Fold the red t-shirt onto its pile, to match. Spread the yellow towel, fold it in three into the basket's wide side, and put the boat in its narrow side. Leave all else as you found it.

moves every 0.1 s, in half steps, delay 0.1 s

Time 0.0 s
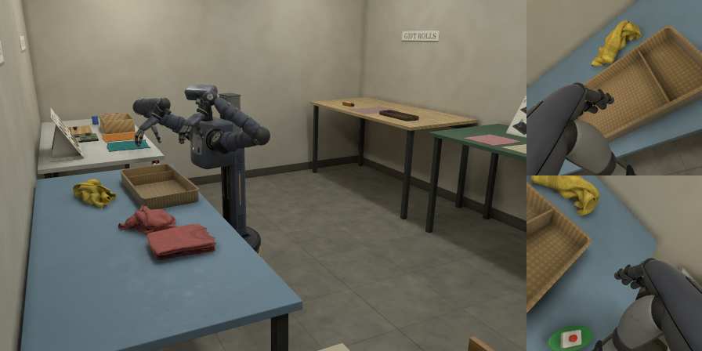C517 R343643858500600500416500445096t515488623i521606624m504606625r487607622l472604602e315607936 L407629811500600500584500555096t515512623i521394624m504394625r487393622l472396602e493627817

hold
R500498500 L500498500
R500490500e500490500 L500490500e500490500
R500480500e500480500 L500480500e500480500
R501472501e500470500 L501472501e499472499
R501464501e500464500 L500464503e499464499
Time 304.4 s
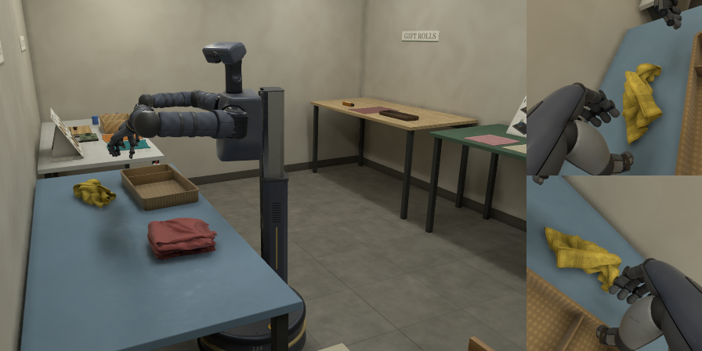C517 R334629783500600500419500441045t515517624i521577625m504577625r488577621l472579609e403586861 L348626725491600504594510469050t515486624i521421626m504421625r487420621l472418609e403577638

L500498503 B500500556
B500500550
L501500501 B500500544
L501500501 B500500538
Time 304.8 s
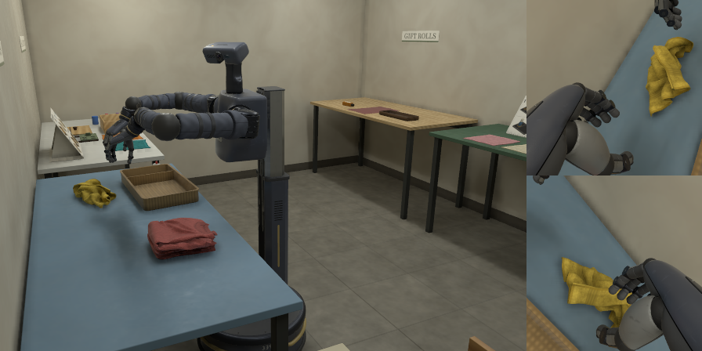C517 R329629760500600500429500430045t515517624i521577625m504577625r488577621l472579609e385586847 L352626705490600502598510484050t515486624i521421626m504421625r487420621l472418609e419577628

R500500503 B500500532
B500500525
L500500503 B500500518
R501500504 B500500511
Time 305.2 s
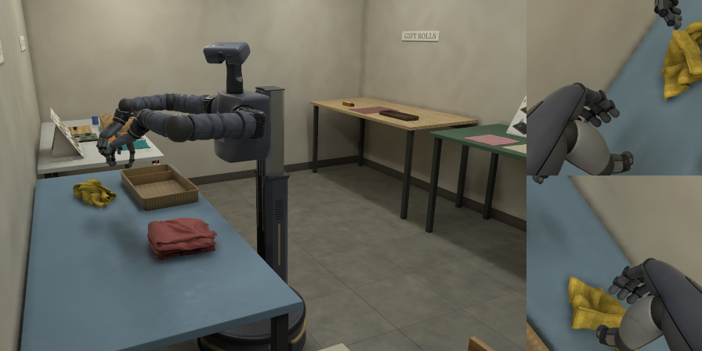C517 R328629748500600500435500424045t515517624i521577625m504577625r488577621l472579609e377586840 L355626695490600501599510492050t515486624i521421626m504421625r487420621l472418609e429577624

hold
hold
B500500500
hold
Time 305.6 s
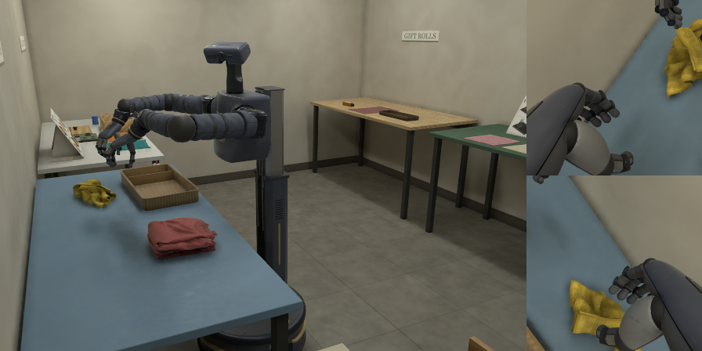C517 R328629747500600500436500423045t515517624i521577625m504577625r488577621l472579609e377586839 L356626694490600501599510493050t515486624i521421626m504421625r487420621l472418609e430577623

R503500497499500499500
R507502496496502493500
R512502492493504490500
R515502489491506487500
R520500487488506481500
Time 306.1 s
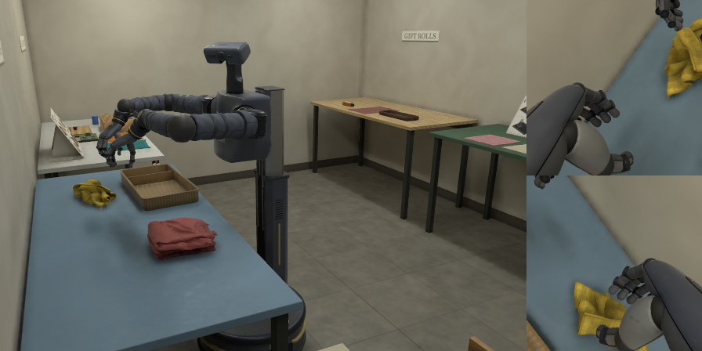C517 R330630746506600497434501425045t515517624i521577625m504577625r488577621l472579609e377587839 L356626694490600501599510493050t515486624i521421626m504421625r487420621l472418609e430577623

R525500483487508477500e499496501
R528498480484510474500e500494503
R532496479480512469500e503500503
R534494478479516465500e501500504
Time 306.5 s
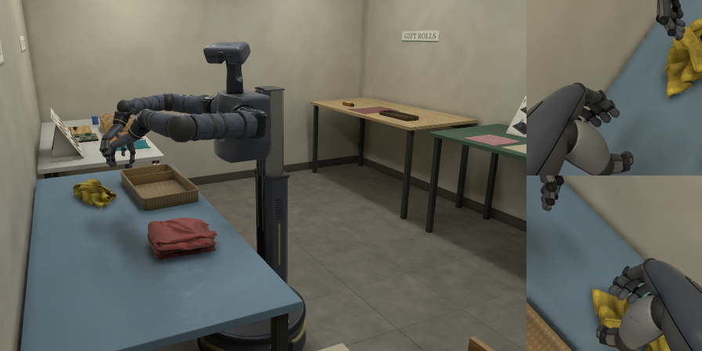C517 R337630742523596485430506429045t515517624i521577625m504577625r488577621l472579609e377586839 L356626694490600501599510493050t515486624i521421626m504421625r487420621l472418609e430577623

R534490475478518461500e501498504
R532484473477518456500e499498501
R532478473475520452500e501500504
R531472472476524446500e500500503
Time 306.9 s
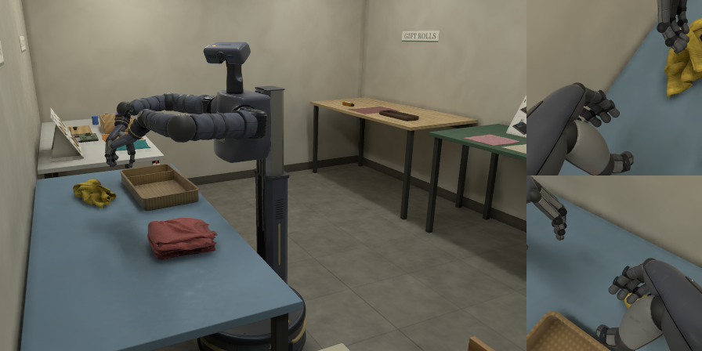C517 R345626735548580464424517437045t515517624i521577625m504577625r488577621l472579609e377586840 L356626694490600501599510493050t515486624i521421626m504421625r487420621l472418609e430577623

R525466472476526444500e500500503
R520462471474526442500e500500503
R513458472473528438500e500500503
R504452475474532432500e501500504
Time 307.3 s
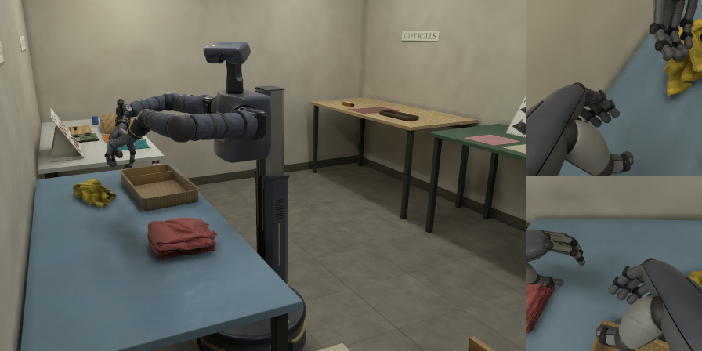C517 R351617728566546440425539447045t515517624i521577625m504577625r488577621l472579609e378586840 L356626694490600501599510493050t515486624i521421626m504421625r487420621l472418609e430577623

R495448480475534428500e501500504
R483448481475536422500e500500503
R466448477475540412500e496502498
R450454472476544405500
